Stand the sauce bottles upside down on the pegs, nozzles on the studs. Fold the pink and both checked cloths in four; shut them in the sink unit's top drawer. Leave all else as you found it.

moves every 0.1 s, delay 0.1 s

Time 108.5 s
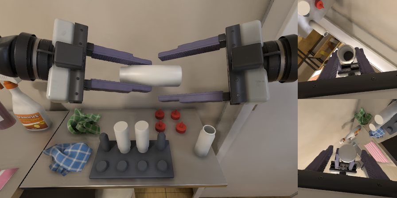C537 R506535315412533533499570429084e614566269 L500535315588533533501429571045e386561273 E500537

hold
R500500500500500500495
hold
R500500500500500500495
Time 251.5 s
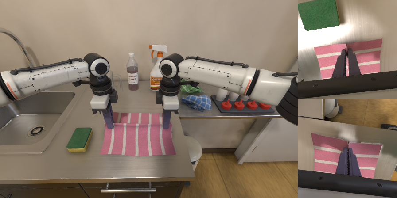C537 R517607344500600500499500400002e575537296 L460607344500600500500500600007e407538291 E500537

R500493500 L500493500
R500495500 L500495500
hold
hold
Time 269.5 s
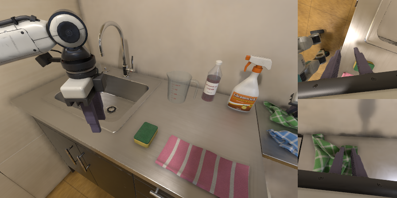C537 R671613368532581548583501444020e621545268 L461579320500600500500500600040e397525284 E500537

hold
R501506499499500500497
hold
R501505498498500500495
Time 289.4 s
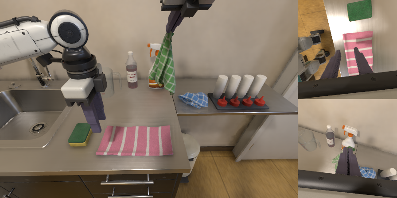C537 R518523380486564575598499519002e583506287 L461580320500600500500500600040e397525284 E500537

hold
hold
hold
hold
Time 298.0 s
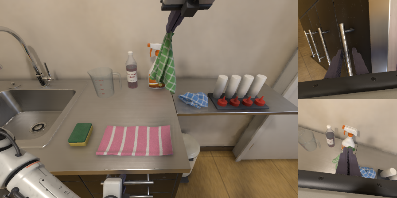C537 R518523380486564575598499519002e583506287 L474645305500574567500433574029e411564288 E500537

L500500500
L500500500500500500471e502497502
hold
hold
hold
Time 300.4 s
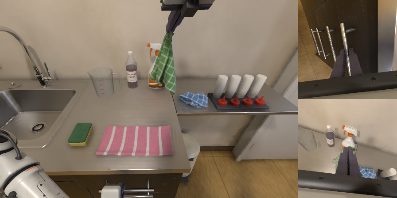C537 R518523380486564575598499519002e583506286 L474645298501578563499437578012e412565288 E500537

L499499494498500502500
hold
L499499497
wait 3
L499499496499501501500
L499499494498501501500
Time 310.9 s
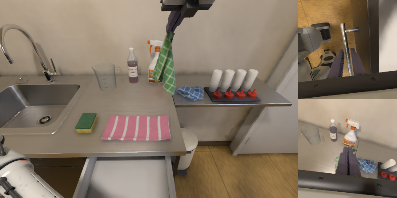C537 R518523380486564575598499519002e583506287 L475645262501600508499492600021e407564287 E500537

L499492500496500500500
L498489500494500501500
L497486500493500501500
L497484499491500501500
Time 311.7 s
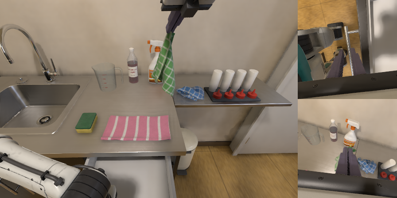C537 R518523380486564575598499519002e583506287 L473632261500598482499518598021e400553286 E500537

L500478504489500500500
L501478507491501500500
L502479510493502500500
L503479514495502500500
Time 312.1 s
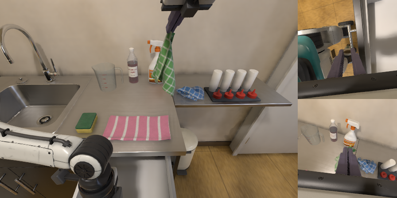C537 R518523380486564575598499519002e583506287 L473622264500595468501532595021e399549286 E500537

L503479519499505500500
L503480523503508499500e508483506
L505482527507511498500
L505482531510512498500
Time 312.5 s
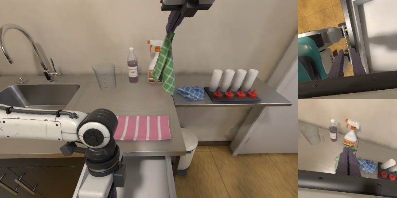C537 R518523380486564575598499519002e583506287 L475612274498596472512528595021e402542288 E500537

L505482532511513498500
L505482532511513497500
L505482532511513497500
L505482531510513498500
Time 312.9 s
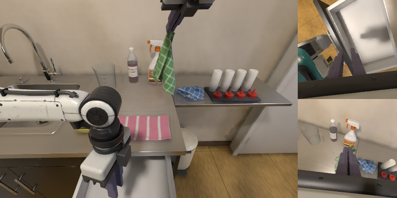C537 R518523380486564575598499519002e583506287 L477604288498599488532512594021e404536289 E500537

L506485531509514498500
L505488531507515498505
L504493530505515499500e505494502
L504496529503516499508e507497503
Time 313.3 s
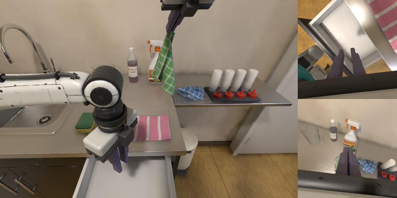C537 R518523380486564575598499519002e583506287 L480599302499600499553501585026e406533290 E500537

L505498528501517499500e506500503
L504500528500517500504e509500504
L504501528501517500500
L504500528501517500503
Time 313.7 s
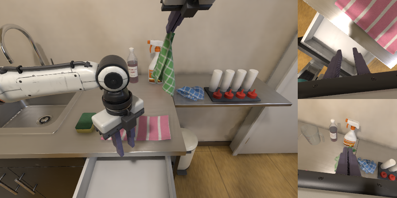C537 R518523380486564575598499519002e583506287 L481599314500600499573501568033e410533292 E500537

L504500528501517500500
L504500528500517500504
L504500528500517499500
L504500528501517499503
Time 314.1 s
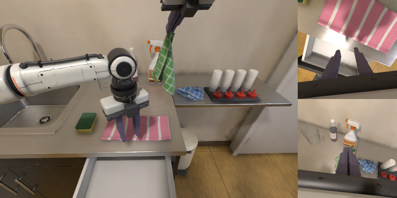C537 R518523380486564575598499519002e583506287 L483599327500600499588501547040e416534294 E500537

L504500528501517500500
L504500528501517500504
L504500528501517500500
L504500528501517500500
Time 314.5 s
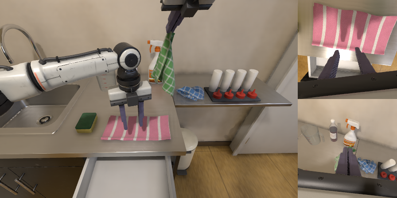C537 R518523380486564575598499519002e583506287 L485599339500600499597500523047e424535296 E500537

L504500525501516500500e519497503
L503501521501513500503e516497502
L502500516501509500500
L502500510501506500500
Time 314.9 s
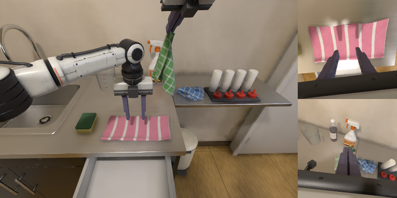C537 R518523380486564575598499519002e583506287 L486599348500600499600500503050e432535298 E500537

L501500505
hold
hold
hold
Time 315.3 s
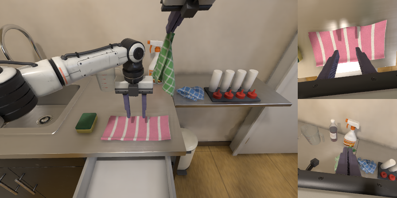C537 R518524380486564575598499519002e583506287 L487599350500600500600500500050e433535298 E500537

E500507
E500522
E500535
E500535
hold
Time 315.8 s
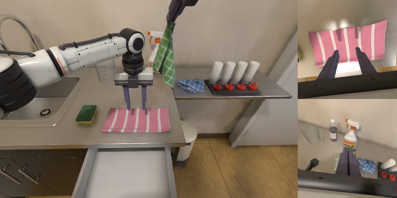C543 R518521381486564575598499519002e583504288 L486597351500600500600500501050e433532299 E500543

hold
hold
hold
hold
hold
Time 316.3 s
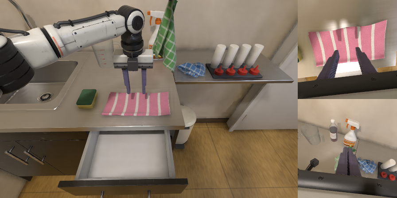C546 R518520382486564575598499519002e583503288 L486596351500600500600500501050e432531299 E500546

hold
L500503500
L500506500
L500511499
L501516499
L501519499500501499500
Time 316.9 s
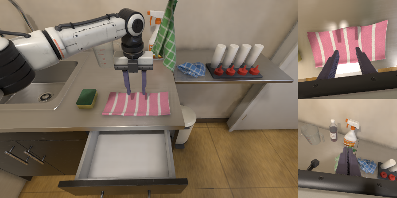C546 R518520382486564575598499519002e583503288 L487599351500600500600500501050e432534299 E500546

L501520499
L500519499
L500517499
L501513500
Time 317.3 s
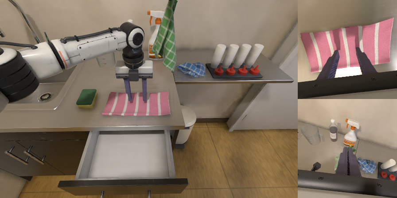C546 R518520382486564575598499519002e583503288 L487609351500600500600500500050e432538299 E500546

L501508500
hold
L500501500
hold
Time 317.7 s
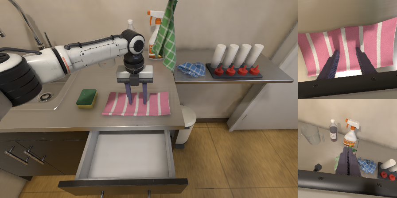C546 R518520382486564575598499519002e583503288 L487611351500600500600500500050e432539299 E500546

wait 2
L500501499
L500502499
L500502500
hold
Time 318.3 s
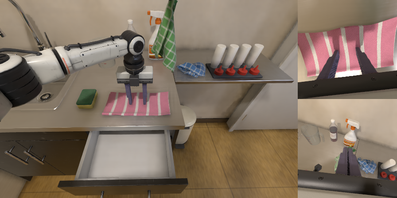C546 R518520382486564575598499519002e583503288 L487611351500600500600500500050e432540299 E500546

L500502500
L500502500500500500494
hold
L500501501
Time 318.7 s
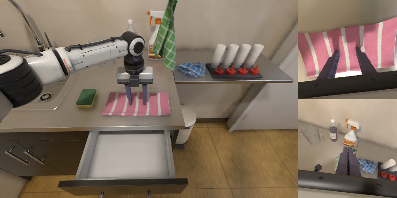C546 R518520382486564575598499519002e583503288 L487612351500600500600500500044e432540299 E500546

L500502500
L500502500500500500494
hold
L500503500
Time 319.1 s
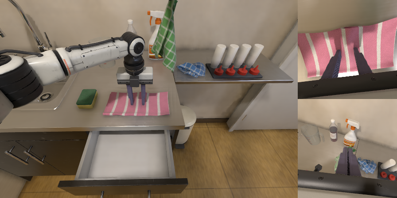C546 R518520382486564575598499519002e583503289 L487612351500600500600500500038e432540299 E500546

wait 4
L500504500
hold
L500503500
L500503500499500500494
hold
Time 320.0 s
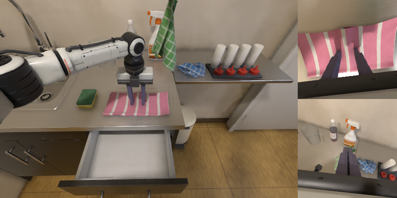C546 R518520382486564575598499519002e583503289 L487612351500600500600500500038e433540299 E500546

L500503500500500500500
hold
L499504500500500500497
hold
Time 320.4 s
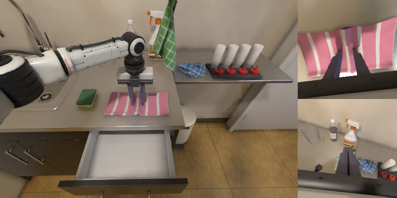C546 R518520382486564575598499519002e583503289 L487612351500600500600500500029e432540299 E500546

L499504500500500500496
hold
L499505500499500500494
hold
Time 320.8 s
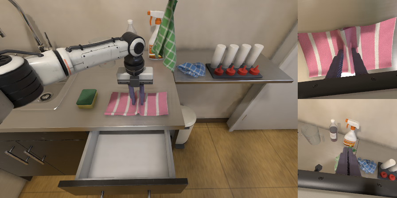C546 R518520382486564575598499519002e583503289 L487612351500600500600500499020e432540299 E500546

L500504500500500500494
hold
L500505500500499500497
hold
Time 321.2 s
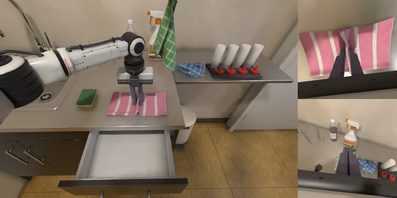C546 R518520382486564575598499519002e583503289 L487612351500600500600500499012e432540299 E500546

L499504500499500500494
L499504500499500500494
L500504500500500500500
hold
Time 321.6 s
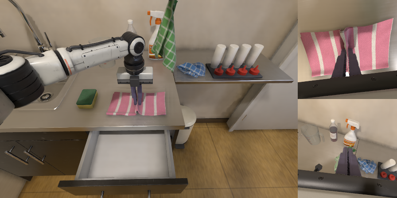C546 R518520382486564575598499519002e583503289 L487612351500600500600500500008e433540299 E500546

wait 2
L500503500
L500501500
L500496500
L500492499
